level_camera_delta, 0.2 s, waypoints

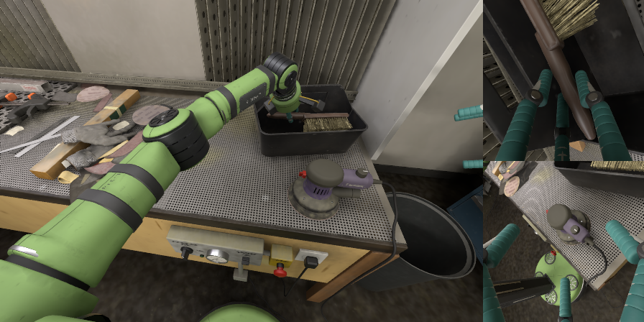R 384 217 277, -70 58 42, 55 5 83, 102. L 163 365 567, 34 80 49, 1 52 -85, 33. Camera 500, 0 72 69, 100 0 0

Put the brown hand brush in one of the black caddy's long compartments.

R500500499500500500500 L502534503498501499468
